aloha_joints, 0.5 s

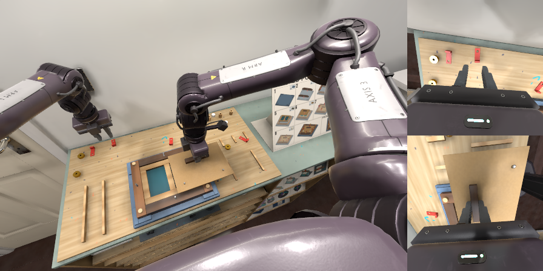R joints 104 31 -114 108 -70 6 -104, 439 -116 104, 0 0 -100, -100 0 0, 15. L joints 91 18 -107 46 -73 7 124, 666 198 93, 12 1 -99, 6 -100 -1, 30. Torso joints 817. Base. Camera 130 -27 632, 58 -22 -78, -35 -94 0
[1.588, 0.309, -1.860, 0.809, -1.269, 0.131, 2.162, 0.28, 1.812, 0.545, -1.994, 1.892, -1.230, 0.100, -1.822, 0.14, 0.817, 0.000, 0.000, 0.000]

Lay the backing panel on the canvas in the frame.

[1.541, 0.250, -1.865, 0.708, -1.231, 0.125, 2.202, 0.28, 1.763, 0.207, -1.946, 1.648, -1.223, 0.156, -1.711, 0.00, 0.817, 0.000, 0.000, 0.000]
